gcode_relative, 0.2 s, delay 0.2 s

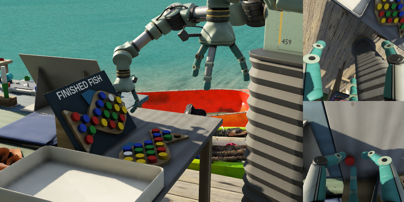R 322 -689 42, 0 0 -100, 9 100 0, 45, tips 0 -30 147, 27 15 147, -26 15 147. L 453 -7 340, 0 0 -100, 0 -100 0, 142, tips 0 82 147, 71 -41 147, -71 -41 147. Base. Camera 1198 739 601, -56 -78 -30, -81 58 -1

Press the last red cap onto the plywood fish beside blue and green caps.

T1 G91 G1 X0.4 Y0.3 Z-0.2 A0.0 B0.0 C0.0 S44.9
